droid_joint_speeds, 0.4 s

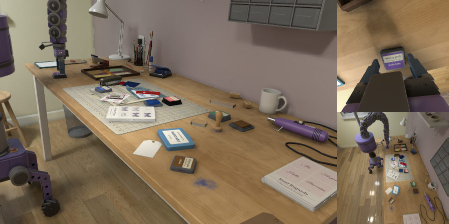R joints -7 21 6 30 37 -2 -30, 415 32 39, -1 1 -100, -18 -98 -1, 81. Torso joints 184. Base. Camera -98 -1576 434, 59 72 -37, 78 -62 5

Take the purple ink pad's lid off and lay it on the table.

[-0.03, 0.04, 0.05, -0.02, -0.06, -0.01, -0.02, 0.14, 0.000, 0.000, 0.000, 0.000]
